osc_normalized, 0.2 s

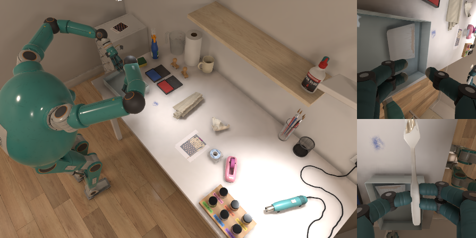R 459 -137 180, -1 12 -99, -99 -13 0, 6, tips 0 -14 129, 12 10 130, -12 10 130. L 523 81 143, 4 -73 -68, 4 -68 73, 26, tips 0 22 145, 12 -21 147, -12 -21 147. Base. Camera 26 -1031 1305, 38 42 -82, 77 -64 3

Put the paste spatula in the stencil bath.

[0.050, 0.338, -0.039, 0.076, 0.012, -0.019, 1.00, 0.000, 0.000, 0.000, 0.000, 0.000, 0.000, 0.000, 0.000, 0.000, -0.111, 0.281, 0.150, 0.145, 0.011, 0.009, 0.58, 0.000, 0.000, 0.000, 0.000, 0.000, 0.000, 0.000, 0.000, 0.000, 0.000, 0.000, 0.000]
